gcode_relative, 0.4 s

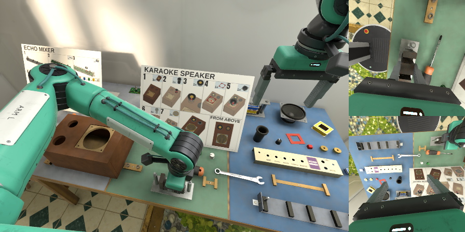R 437 -240 336, 0 0 -100, 0 100 0, 110. L 342 19 47, 2 17 -99, 99 -14 0, 32. Base. Camera 120 -11 602, 69 6 -73, 8 -100 -1

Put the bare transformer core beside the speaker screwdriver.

T2 G91 G1 X0.0 Y0.0 Z-0.9 A0.0 B0.0 C0.0 S20.3
